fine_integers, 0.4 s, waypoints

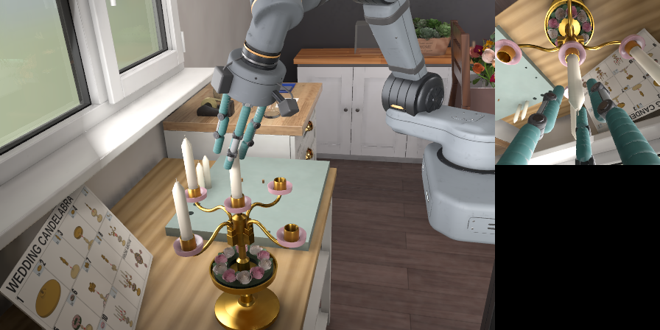R 532 179 392, 37 -10 -93, -22 96 -19, 40. Camera 263 933 746, 27 -86 -43, -96 -27 -7
53192,17930,39185,-3574,27515,-2100,4010

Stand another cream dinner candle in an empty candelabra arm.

53459,16966,43185,-3532,27667,-2063,4009
